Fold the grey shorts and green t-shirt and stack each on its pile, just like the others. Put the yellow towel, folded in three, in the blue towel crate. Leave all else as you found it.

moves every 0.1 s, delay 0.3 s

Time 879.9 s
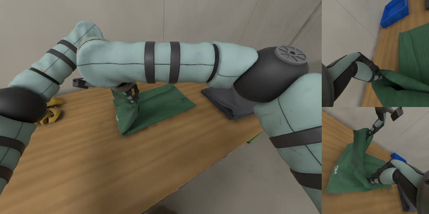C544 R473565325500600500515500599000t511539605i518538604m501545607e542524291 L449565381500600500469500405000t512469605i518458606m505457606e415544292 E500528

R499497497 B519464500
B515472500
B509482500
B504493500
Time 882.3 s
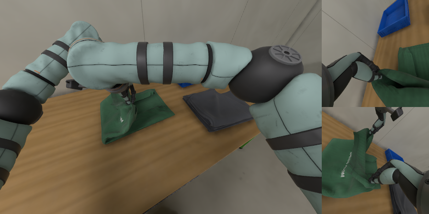C544 R471565323500600500515500599000t511539605i518538604m501545607e542523291 L446565380500600500469500405000t512469605i518458606m505457606e415544292 E500528

R489499493 L490498493 B507487501
R489499494 L490499493500501500500 B506487501
R489498493500501500500 L489498493 B506487501
R491497492 L490497493 B506488501
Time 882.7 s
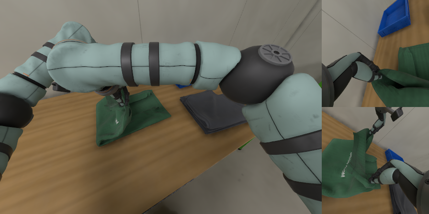C544 R465565321500600500515500599000t511539605i518538604m501545607e537523290 L441565378500600501469501405000t512469605i518458606m505457606e410545290 E500528

R492498493 L492498494 B505490501
R493499496 L494499495 B504492500
R494499496 L494498495 B503493500
R497498497 L496498496 B502495500
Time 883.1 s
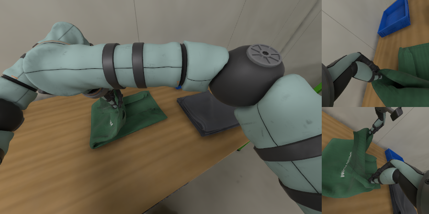C544 R460565318500600500516500599000t511539605i518538604m501545607e531522287 L435565375500600501469501405000t512469605i518458606m505457606e404546288 E500528

R499498497
L501497498
hold
R501498499
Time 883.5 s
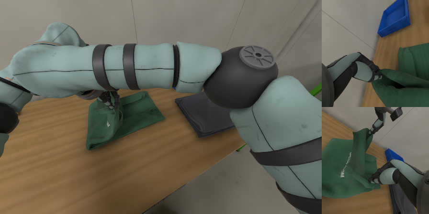C544 R457565317500600500516500599000t511539605i518538604m501545607e528522286 L433565374500600501469500405000t512469605i518458606m505457606e402547286 E500528

hold
hold
hold
hold
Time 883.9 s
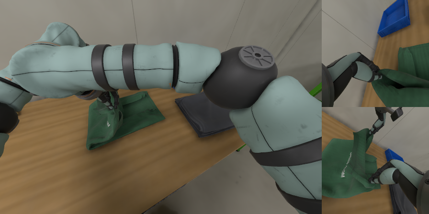C544 R457565317500600500516500599000t511539605i518538604m501545607e529522286 L433565374500600501469500405000t512469605i518458606m505457606e403547287 E500528

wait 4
R506501501499500502500 L505501500501498500500
R511504504498501503500 L509504502503496500500
R515507506498501504500 L512506504503495501500
R518508507497501506500 L514508505504494501500
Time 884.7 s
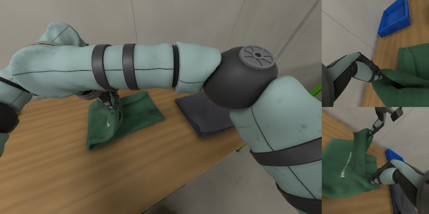C544 R457565317500600500516500599000t511539605i518538604m501545607e528522286 L433565374500600501469500405000t512469605i518458606m505457606e403547287 E500528

R521510509496502507500 L516510505505493501500
R522512510496502507500 L517511506506492501500
R523512510496502507500 L518512507506492501500
R523513510496502507500 L518512507506492501500
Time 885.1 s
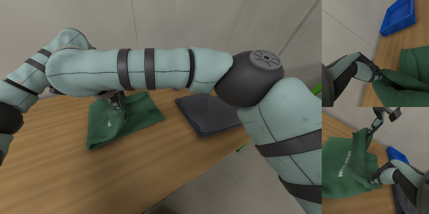C544 R463568320493600496517505598000t511539605i518538604m501545607e537525290 L438569376499600505476505403000t512469605i518458606m505457606e404549287 E500528

R523514510496502508500 L518513506505492501500
R523513510496502508500 L518513506505491501500
R522513510495502508500 L518513507506490501500
R522514510494502509500t506531484 L517513507505490502500
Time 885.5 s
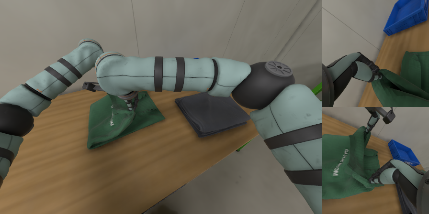C544 R472575324482598490519513597000t511539604i518538604m501545607e550531295 L445575380496599513488513402000t512469605i518458606m505457606e407552289 E500528

R522515510493502510500 L517514507504490503500
R523515511493503511500 L518514507504489503500
R522515510493503511500 L518514506504489503500
R521515509493503511500 L517514506504489503500
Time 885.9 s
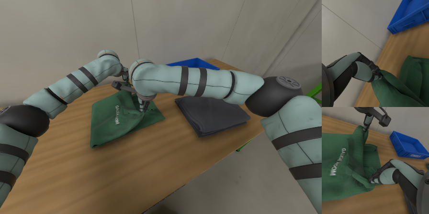C544 R481582329469594484520523595000t511540604i518538604m501545607e563540297 L452581384492598520502520402000t512469605i518458606m505457606e414556292 E500528

R519513508494502510500 L515512505504490503500
R517512507495502508500 L513511504504491503500
R513510506496502507500 L511509503503493502500
R509507504497501506500 L508506502502495501500
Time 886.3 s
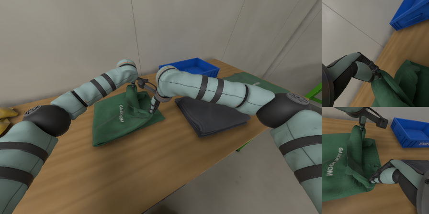C544 R489589334453585475519537591000t511540604i518538604m501545607e575550295 L459589388484596523518526405000t512469605i518458606m505457606e425559295 E500528

R505503502498501503500e503511498 L504502500
L501500499501499500500
L499499498
hold
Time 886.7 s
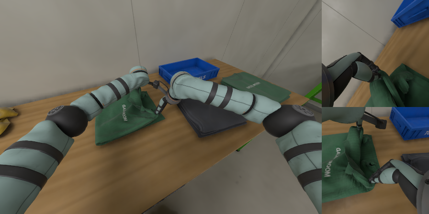C544 R495594337443577471516545588000t511540604i518538604m501545607e582557293 L464593390478594525527530409000t511469605i518458606m505457606e435561296 E500528

hold
R501498499
hold
hold
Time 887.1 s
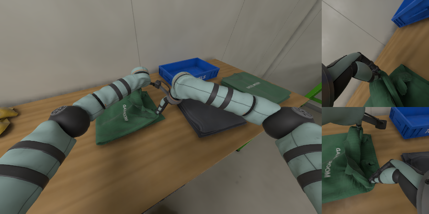C544 R495594337443576471516546588000t511540604i518538604m501545607e582558293 L464594390478594526528531409000t511469605i518458606m505457606e436561296 E500528

R499498498 L499498498
R498498498 L498498498
hold
hold
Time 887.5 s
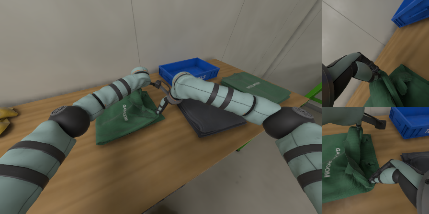C544 R496594337443576471516546588000t511540604i518538604m501545607e582558293 L464594390478594526528531409000t511469605i518458606m505457606e436561296 E500528

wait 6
R501499499
R503502500 L501501499
R505504502500500501500 L502504499
R506507503 L502505499
R507508503499499501500 L503507499
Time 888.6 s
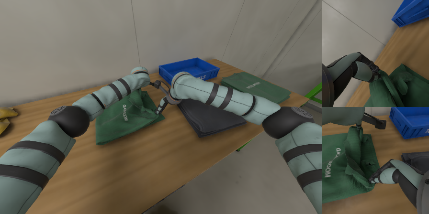C544 R495594337443577471516546588000t511540604i518538604m501545607e582558293 L464594390478594526528531409000t511469605i518458606m505457606e436561296 E500528

R508508503 L503508499
R508509502500500501500 L503507499
R507507502 L503505499
R506505502500500501500 L502504499499500500500
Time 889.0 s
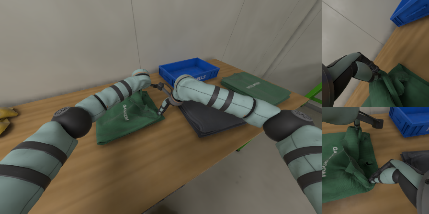C544 R498597339442575470515546587000t511540604i518538604m501545607e584561292 L465597391478594525528531409000t511469605i518458606m505457606e438562296 E500528

R503502501
L499499498
hold
hold
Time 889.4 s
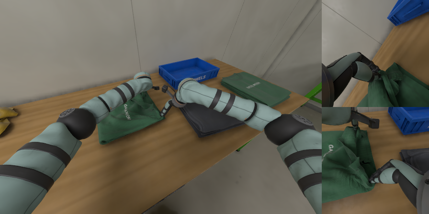C544 R501601340441575470514547587000t511540604i518538604m501545607e586564291 L466600391478594525528531409000t511469605i518458606m505457606e440563296 E500528

hold
Rt506529484
Rt505521490i498489494m503489494 Lt504475488i498515492m499507495
Rt502501498i500506501m501503498 Lt502493496i500499499m499495499
Rt501480501i501519502m501512498 Lt501509499i500486500m499489500
Rt501479501i500519501m501512499 Lt501513500i499484501m500486500
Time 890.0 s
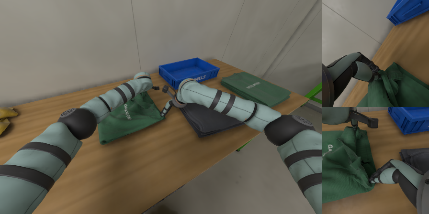C544 R501601340441574470514547587000t511540604i518538604m501545607e586564290 L466601391478594525528530409000t511469605i518458606m505457606e440563296 E500528

Rt503478500m502512498 Lt501515500i499484499m500486500
Rt501490499m501506499 Lt501508501i500492500m500492500
Rm500502500 Lt500503500i500498499m500497500
hold
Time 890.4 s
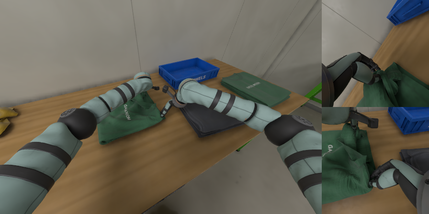C544 R501601340441574470514547587013t512528605i519553606m503555606e586564290 L466601391478594525528530409014t512474604i518447606m503447605e440563296 E500528

Rm500499500 Lt500499500i500501500m500501500
R500499499t500500501
hold
hold
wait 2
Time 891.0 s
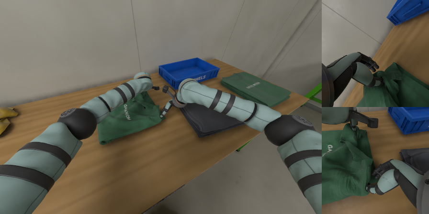C544 R501601340441574470514547587029t513518604i518559606m504560605e586564290 L466601391478594525528530409028t513481604i518441605m503440605e440563296 E500528

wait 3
R503490499502499498500 L502490497500501499500
R505481500504498496500 L504482496499502498500
R505476499506497494500 L503477494499503497500e494489501
R504474498507496492500 L502475492498504497500
R501474497507494491500 L500476490497505497500
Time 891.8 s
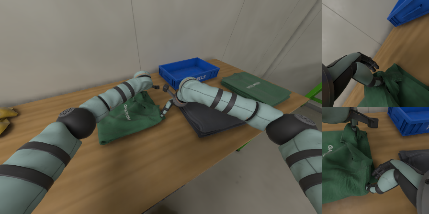C545 R502599340442576471514545588028t513519605i518559606m504559605e586563290 L467598391479595525527530408028t513481605i518441605m503440605e440563296 E500528

R499475496508493491500 L498478488497505496500
R497477495508492491500 L495479487497504496500
R496478494508492490500 L492480485497504496500
R494480492509493490500 L489482483497504497500
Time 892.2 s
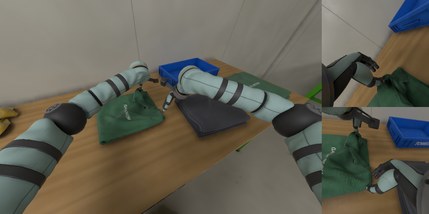C544 R504589340454585475512534593028t513519605i518559606m504559605e586555292 L468588388485596523522526406028t513481605i518441605m503440605e434558296 E500528

R492482491509493491500 L486485481496504497500
R490485491508492491500 L484488480496504496500
R489488490507493491500 L483490480497504497500
R489491490506495493500 L484494483497503498500
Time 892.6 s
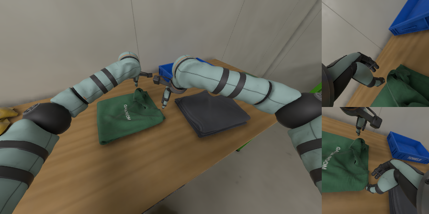C544 R502580338470594483505519598028t513519605i518559606m504559605e583547293 L464581382492598519518520404028t513481605i518441605m503440605e425557295 E500528

R490494492505496495500 L487497486498502498500e483498493
R495497495 L493497492499502499500
L498498497499501499500
R501499499500500500500
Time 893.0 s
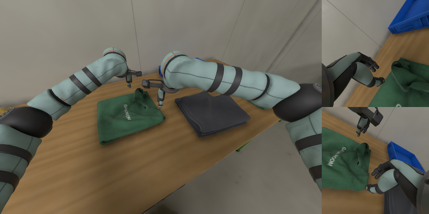C544 R498576335483598491497509600028t513519605i518559606m504559605e579542294 L458578374497599515513515402028t513481605i518441605m503440605e413557292 E500528

hold
hold
L500498498
R502498498501499499500 L497503497501499501500
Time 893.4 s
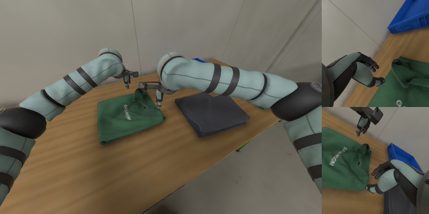C544 R497576334484598492496508600028t513519605i518559606m504559605e577541294 L456578373498599514512514402028t513481605i518441605m503440605e410556290 E500528

R505498497502498496500 L491512496502497501500
R509497495503498493500 L487520495503496500500
R513496493504497492500 L486526495504495500500
R517496492505497492500 L489529496505494501500
R521495492504497494500 L495531498505493502500
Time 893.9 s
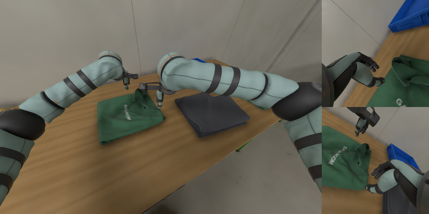C544 R498576334487599493495506600028t513519605i518559606m504559605e577540294 L454581372497599516514516402028t513481605i518441605m503440605e408558289 E500528

R522494492502496496500 L500530499504493501500
R522495492 L503525500503494501500
R516496494500498499500 L503516500502496501500
R507497497 L501507499
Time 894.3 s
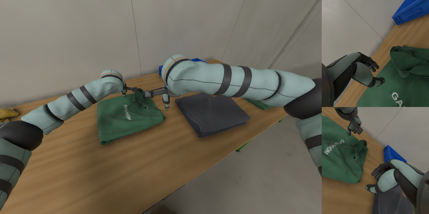C544 R506575331498600500491500600028t513519605i518559606m504559605e583537292 L450594372494597522523523405028t513481605i518441605m503440605e405566286 E500528

hold
L500498499501500500500
hold
L501498499500500500500
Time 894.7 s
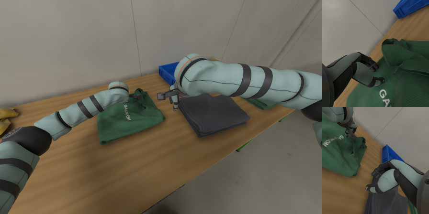C544 R512574329500600500487500599028t513519605i518559606m504559605e588537290 L450602372492597524528526408028t513481605i518441605m503440605e407571286 E500528

hold
hold
L504498501
L508498503
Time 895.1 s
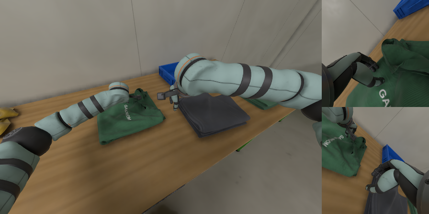C544 R512574329501600500487500599028t513519605i518559606m504559605e589537290 L450603372492597525528526408028t513481605i518441605m503440605e407571286 E500528

L511499504
L513499505
L515498507
L517498507
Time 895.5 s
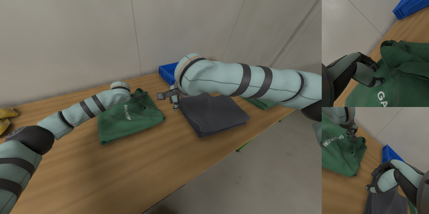C544 R512574329501600500487500599028t513519605i518559606m504559605e589537290 L452602373492597525528526408028t513481605i518441605m503440605e409571287 E500528

L518499508
L519498509e522495509
L521498510
L521498510
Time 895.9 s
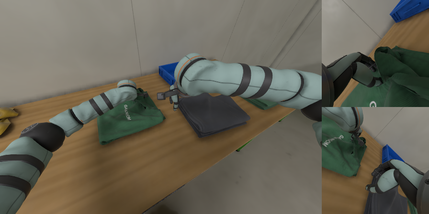C544 R512574329501600500487500599028t513519605i518559606m504559605e588537290 L458603376492597524528526408028t513481605i518441605m503440605e416571290 E500528

L521497510
L522498510
L523498511
L524499512502500500500
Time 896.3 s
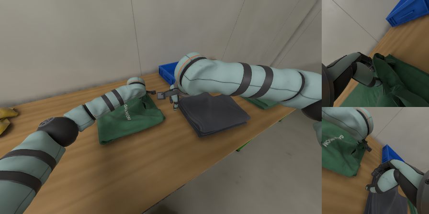C544 R512574329501600500487500599028t513519605i518559606m504559605e588536290 L467603381492597525528526408028t513481605i518441605m503440605e426569293 E500528

L525500512
L524499511502500500500
L517497507502501500500
L509494502
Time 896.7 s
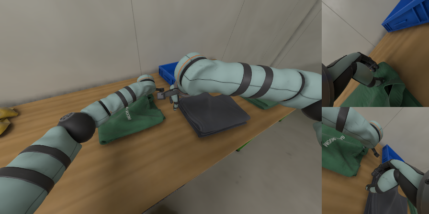C544 R512574329501600500487500599028t513519605i518559606m504559605e588536290 L478603387492596525528526408028t513481605i518441605m503440605e440566295 E500528

L503485497500501500500
L502476493499502499500
L501472491498502499500
L501472491498502500500
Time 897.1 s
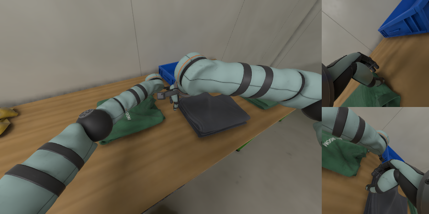C544 R512574329500600500487500599028t513519605i518559606m504559605e588536290 L485602391492596527528528408028t513481605i518441605m503440605e453563295 E500528

L499475491498503500500e491489502
L496478490497504499500
L491480488497503499500
L488483487497503499500
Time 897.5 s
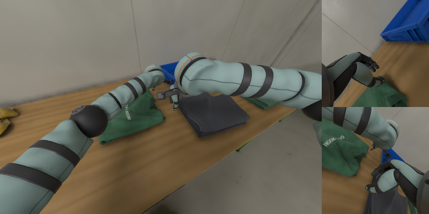C544 R512574329500600500487500599028t513519605i518559606m504559605e588536290 L487592389493597525525526407028t513481605i518441605m503440605e449559296 E500528

L486485487497503499500
L486487487498503500500
L486489487498502500500
L487490488498502499500
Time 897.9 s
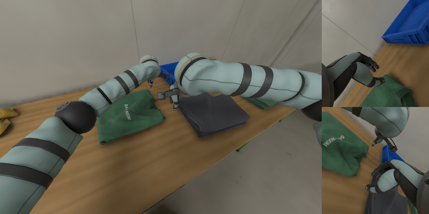C544 R512574329500600500487500599028t513519605i518559606m504559605e588537290 L484583384496598521520522405028t513481605i518441605m503440605e441557297 E500528

L488491490498502499500
L490494491
L494496494499501500500
hold
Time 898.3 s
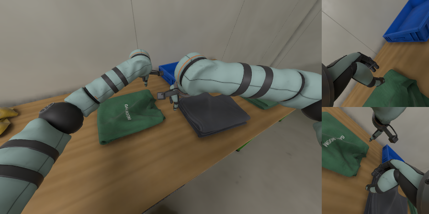C544 R512574329500600500487500599028t513519605i518559606m504559605e588537290 L478579379497598519517519403028t513481605i518441605m503440605e431558296 E500528

hold
hold
hold
hold
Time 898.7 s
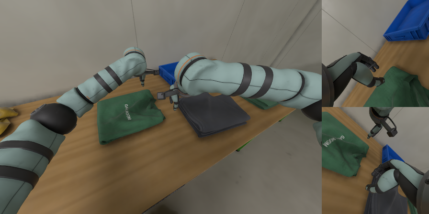C544 R512574329500600500487500599028t513519605i518559606m504559605e588537290 L475578377498599517515517403028t513481605i518441605m503440605e428558296 E500528

L500498499
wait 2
L500498499 B500501500
B496506497
B489517493
B482528489
B476538486
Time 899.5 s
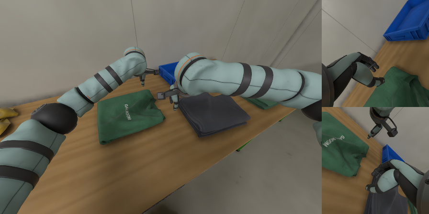C544 R512574329500600500487500599028t513519605i518559606m504559605e588536290 L475577378497599517515517403028t513481605i518441605m503440605e428558296 E500528

B472546483
R498498498500500500500 B470549481
R500500500 B469550480
B471547482
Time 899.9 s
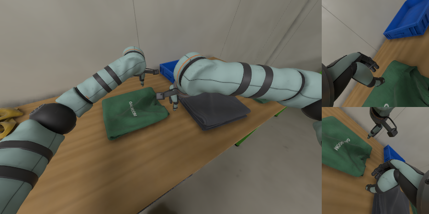C545 R512573328500600500487500599028t513519605i518559606m504559605e589536292 L474577377497598517515517403028t513481605i518441605m503440605e429557296 E500528

B475541484
B480533487
B485523491
B493511496
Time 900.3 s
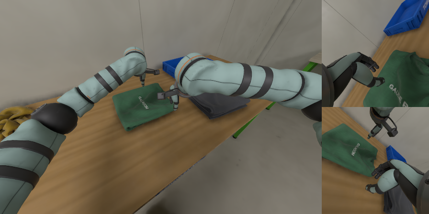C544 R513574329500600500487500599028t513519605i518559606m504559605e591537292 L475577378498599517515517403028t513481605i518441605m503440605e431558297 E500528

hold
hold
hold
L498497497
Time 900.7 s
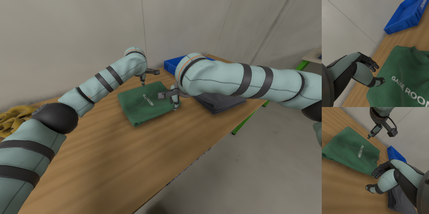C544 R513574330500600500487500599028t513519605i518559606m504559605e590537291 L476577378498598517515517403028t513481605i518441605m503440605e430558297 E500528

hold
hold
hold
hold
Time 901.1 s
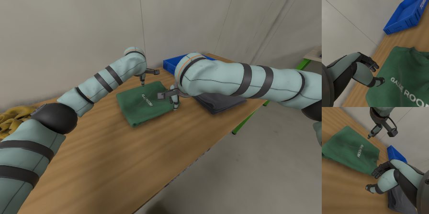C544 R512574329500600500487500599028t513519605i518559606m504559605e588537290 L475577378498599517515517403028t513481605i518441605m503440605e428558296 E500528

hold
hold
Re499510502
Re496524505
